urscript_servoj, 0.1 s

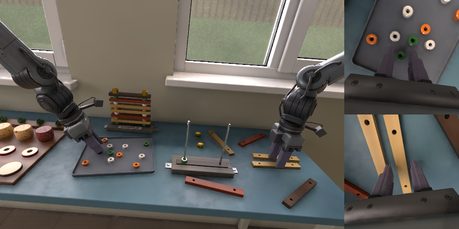R joints 62 46 -119 99 -42 -26 44, 314 -264 32, 0 0 -100, -100 -5 0, 36. L joints 45 70 -107 94 -13 3 -141, 311 363 36, 18 -40 -90, -91 -42 0, 30. Torso joints 556. Base. Camera -188 110 429, 89 0 -45, 4 -100 6
servoj([1.0738, 0.8015, -2.0810, 1.7313, -0.7320, -0.4596, 0.7691]) # right
rq_move(156) # right
servoj([0.7833, 1.2201, -1.8754, 1.6341, -0.2263, 0.0509, -2.4553]) # left
rq_move(174) # left
set_torso([0.556])
set_base([0.000, 0.000, 0.0000])

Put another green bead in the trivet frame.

servoj([0.7797, 1.2157, -1.8755, 1.6303, -0.2222, 0.0489, -2.4553]) # left
